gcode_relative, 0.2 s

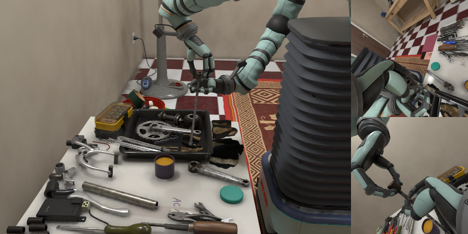R 492 80 605, 37 93 0, 93 -37 0, 0, tips 15 29 91, 16 44 91, 5 37 53. L 483 74 650, 0 0 -100, 85 -53 0, 13, tips 13 -26 104, 18 -51 105, 4 -51 105. Camera 483 937 969, 7 -88 -46, -100 -8 0

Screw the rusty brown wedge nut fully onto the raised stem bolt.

T1 G91 G1 X0.0 Y0.0 Z0.0 A0.0 B0.0 C0.0 S0.3
T2 G91 G1 X1.7 Y-0.4 Z0.3 A0.0 B0.1 C-23.3 S0.0
